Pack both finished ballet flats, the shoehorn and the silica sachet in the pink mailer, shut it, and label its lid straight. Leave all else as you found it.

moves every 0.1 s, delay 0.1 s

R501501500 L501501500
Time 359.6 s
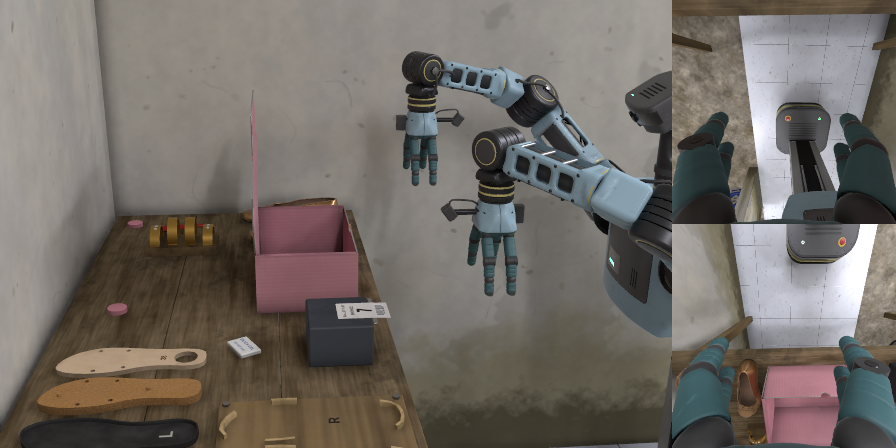C520 R545617671500600500507500400112t519434631i519566631m481566631r481434631e611586702 L568635572500600500493500600112t519566631i519434631m481434631r481566631e620595518

R501500500 L501499500
R501497500e499496498 L501497500e499495501
R502492500e499491498 L501492500e499491501
R502487500e499486498 L501487500e499486501
R502483500e499482498 L501483500e499481501
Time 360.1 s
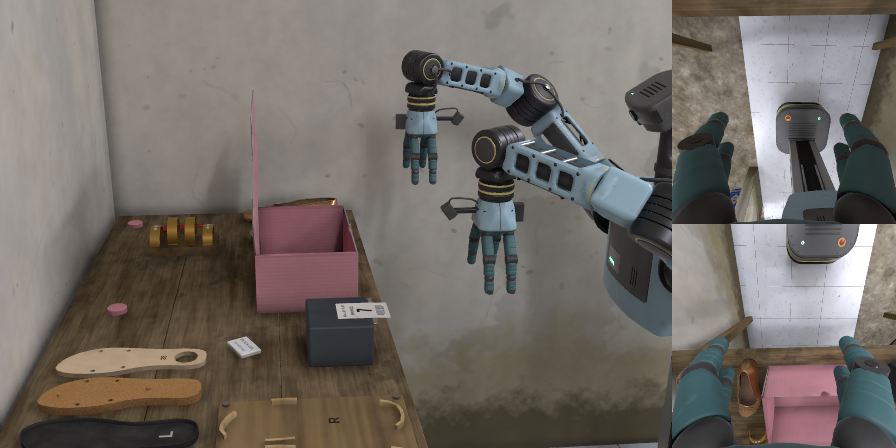C520 R545615671500600500507500400112t519434631i519566631m481566631r481434631e611583702 L568633572500600500493500600112t519566631i519434631m481434631r481566631e620593518

R501478500e499478498 L501478500e500477501
R501473500e498474497 L501474500e500473502
R501469500e498472496 L501469500e500471502
R502468500e498471496 L502468500e500471502
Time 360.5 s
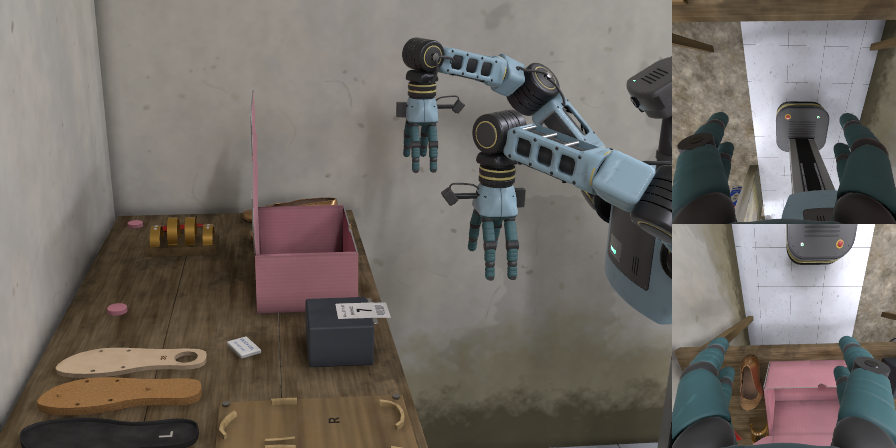C520 R545607671500600500506500400112t519434631i519566631m481566631r481434631e611575702 L568626572500600500493500600112t519566631i519434631m481434631r481566631e620585519

R502470500e498472496 L502469500e499471502
R501472500e499473497 L501472500e499472502
R501474500e498473497 L501474500e499473502
R501476500e499474498 L501476500e499473501
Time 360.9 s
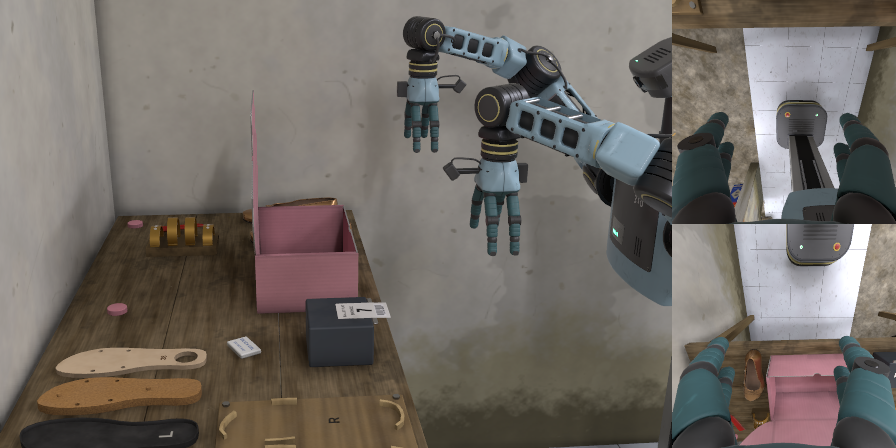C520 R545597671500600500506500400112t519434631i519566631m481566631r481434631e611566701 L568615572500600500493500600112t519566631i519434631m481434631r481566631e620575519

R501475500e499474498 L501475500e499473501
R502474500e499473498 L501474500e499473501
R502474500e499473498 L501474500e499473501
R502475500e499473498 L501475500e499473501
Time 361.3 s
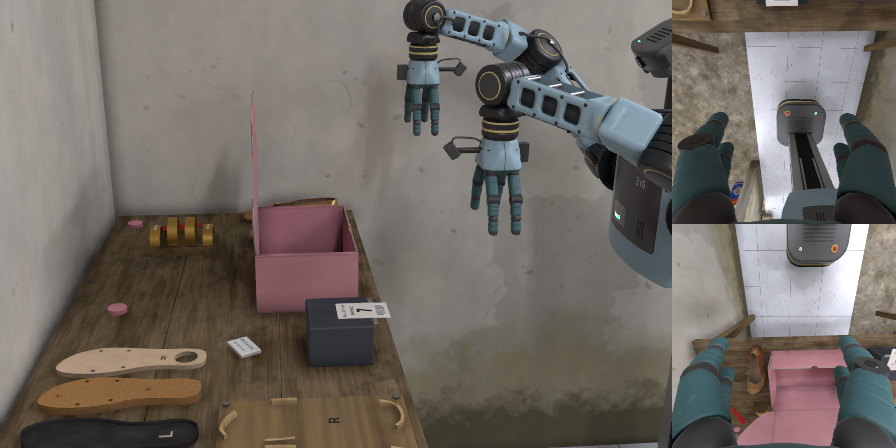C520 R545588671500600500507500400112t519434631i519566631m481566631r481434631e611557702 L568606573500600500493500600112t519566631i519434631m481434631r481566631e620566519

R501474500e498473498 L501474500e500473501
R501474500e498473498 L501474500e500472501
R501473500e498473497 L502473500e500472501
R502474500e498473498 L502474500e500472501
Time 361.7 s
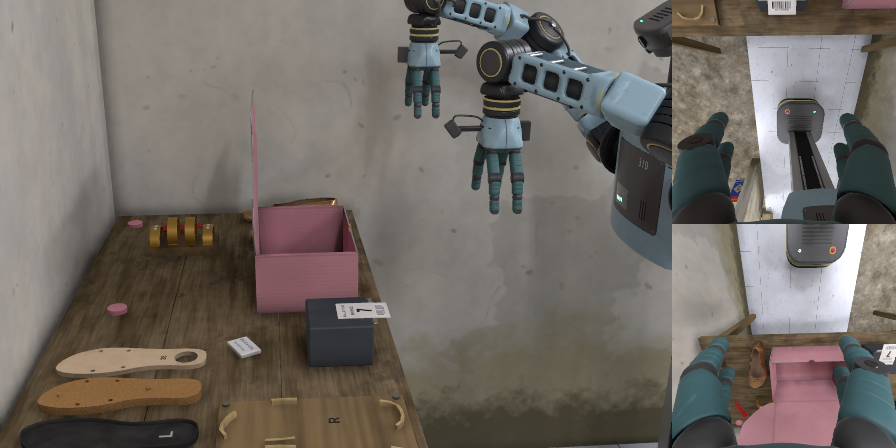C520 R545579671500600500507500400112t519434631i519566631m481566631r481434631e611548702 L568597573500600500493500600112t519566631i519434631m481434631r481566631e620557519

R502474500e499473498 L502474500e499473501
R502473500e498473498 L501474500e499473501
R501474500e498473498 L501474500e499473501
R501473500e498473497 L501473499e499472501
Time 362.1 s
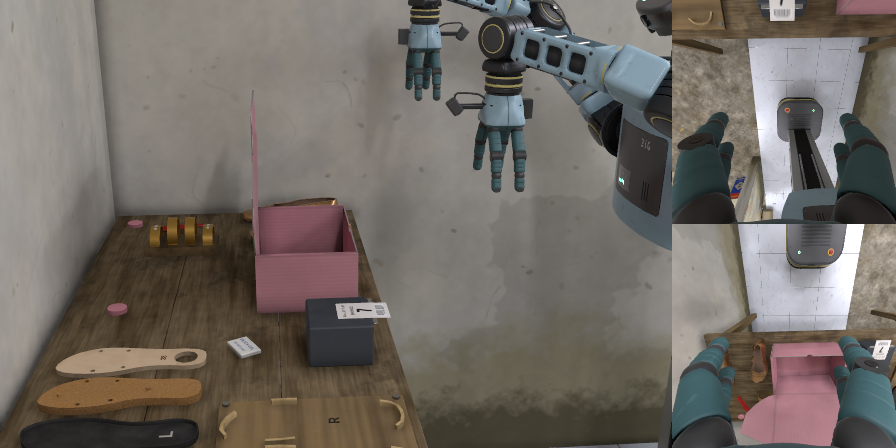C520 R545570671500600500507500400112t519434631i519566631m481566631r481434631e611539702 L568588573500600500493500600112t519566631i519434631m481434631r481566631e620548519

R501473500e498473497 L501473500e500472502
R502474500e499473497 L501474500e500472501
R502475500e499473498 L501475500e499473502
R502475500e499473498 L501475500e499473501
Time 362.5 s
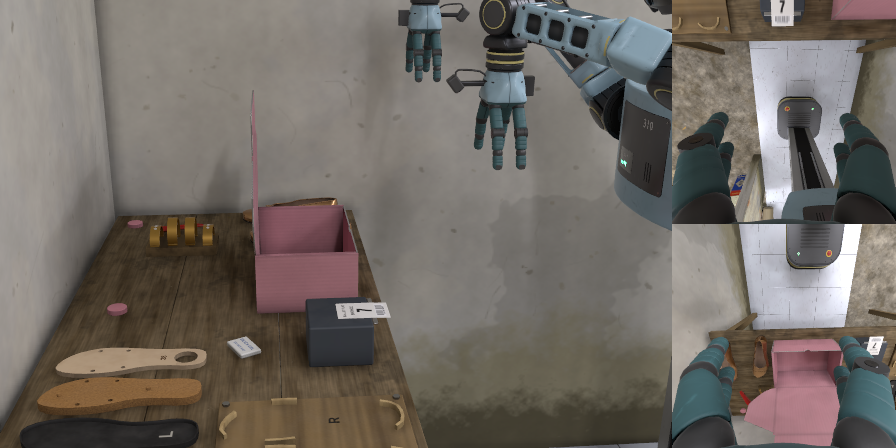C520 R545561671500600500507500400112t519434631i519566631m481566631r481434631e611530702 L568579573500600500493500600112t519566631i519434631m481434631r481566631e620539519

R501475500e498473498 L501475500e499473501
R501474500e498473498 L502474500e499472501
R501473500e498473497 L502473500e500472501
R502473500e498473497 L502473500e500472501
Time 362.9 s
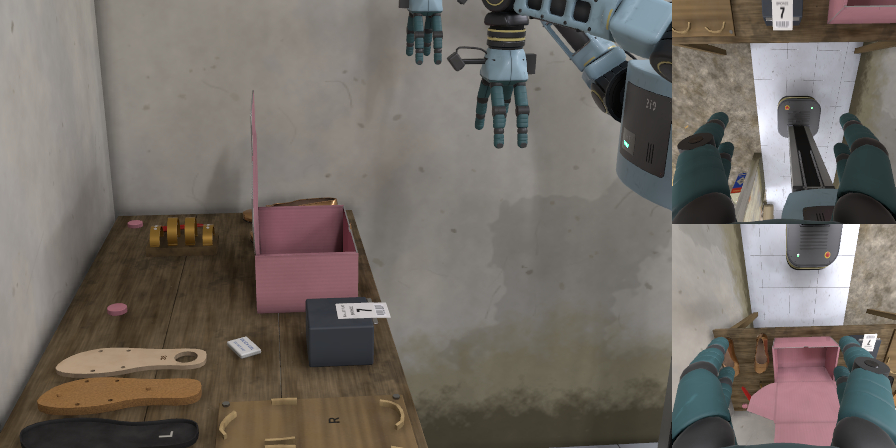C520 R545552671500600500507500400112t519434631i519566631m481566631r481434631e611521702 L568570573500600500493500600112t519566631i519434631m481434631r481566631e620530519

R502474500e499473498 L501474500e499473501
R502474500e499473498 L501474500e499472501
R502475500e499473498 L501475500e499473501
R502477500e499474499 L501477500e499474501
